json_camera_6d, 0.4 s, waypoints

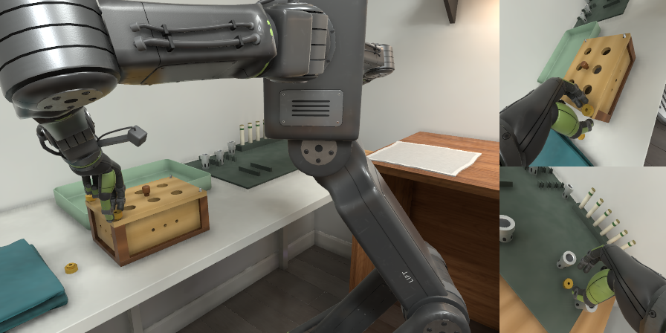R 272 -135 1514, 3 95 31, -91 -10 41, 35, tips 15 22 124, 24 72 125, 6 72 125, -10 40 66, -21 40 59. L -276 89 736, 3 95 31, 10 30 -95, 31, tips 15 -24 124, 23 -70 125, 6 -70 125, -10 -40 65, -21 -40 59. Base. Camera 1192, -3 -95 -31
{"right": {"position": [0.272, -0.135, 1.514], "rotation": [-0.417, 0.295, -0.860, -0.908, -0.101, 0.405], "gripper": 0.035, "thumb": [0.015, 0.022, 0.124], "index": [0.024, 0.072, 0.125], "middle": [0.006, 0.072, 0.125], "ring": [-0.010, 0.040, 0.066], "little": [-0.021, 0.040, 0.059]}, "left": {"position": [-0.276, 0.089, 0.736], "rotation": [0.995, -0.060, 0.084, 0.098, 0.301, -0.949], "gripper": 0.031, "thumb": [0.015, -0.024, 0.124], "index": [0.023, -0.070, 0.125], "middle": [0.006, -0.070, 0.125], "ring": [-0.010, -0.040, 0.065], "little": [-0.021, -0.040, 0.059]}, "base": [0.000, 0.000, 0.000]}

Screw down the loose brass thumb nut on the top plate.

{"right": {"position": [0.272, -0.135, 1.515], "rotation": [-0.416, 0.295, -0.860, -0.909, -0.101, 0.405], "gripper": 0.035, "thumb": [0.015, 0.022, 0.124], "index": [0.024, 0.072, 0.125], "middle": [0.006, 0.072, 0.125], "ring": [-0.010, 0.040, 0.066], "little": [-0.021, 0.040, 0.059]}, "left": {"position": [-0.277, 0.089, 0.737], "rotation": [0.839, -0.186, 0.512, 0.544, 0.245, -0.802], "gripper": 0.020, "thumb": [0.015, -0.028, 0.124], "index": [0.023, -0.064, 0.125], "middle": [0.007, -0.062, 0.125], "ring": [-0.010, -0.040, 0.066], "little": [-0.021, -0.040, 0.059]}, "base": [0.000, 0.000, 0.000]}
